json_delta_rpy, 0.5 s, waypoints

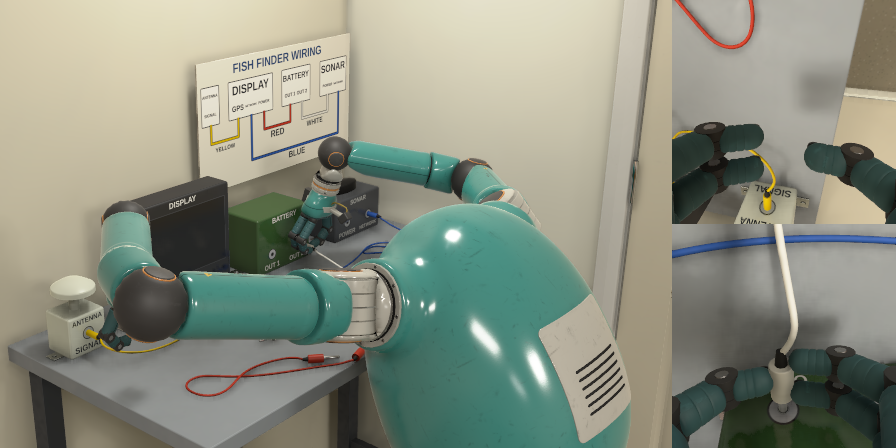R 587 -269 36, 24 10 -97, -4 99 9, 9, tips 0 -15 129, 12 11 131, -12 11 131. L 447 330 99, 19 -18 -96, 2 98 -18, 25, tips 0 21 130, 12 -21 131, -12 -20 130. Base. Camera -749 1292 869, 59 -73 -35, -78 -63 1

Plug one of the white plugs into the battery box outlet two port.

{"right": {"position": {"x": 23.2, "y": 0.2, "z": 0.8}, "rotation": {"roll": 0.2, "pitch": -0.1, "yaw": 0.0}, "grip": 0.00, "thumb": {"thumb_x": 0.0, "thumb_y": 19.2, "thumb_z": -13.1}, "index": {"index_x": 0.0, "index_y": -16.9, "index_z": -10.8}, "middle": {"middle_x": 0.0, "middle_y": -17.0, "middle_z": -11.0}}, "left": {"position": {"x": 0.8, "y": 0.0, "z": -0.4}, "grip": 0.19, "thumb": {"thumb_x": 0.0, "thumb_y": 0.1, "thumb_z": 0.1}, "index": {"index_x": 0.0, "index_y": -0.4, "index_z": -0.7}, "middle": {"middle_x": 0.0, "middle_y": -0.7, "middle_z": 0.2}}}
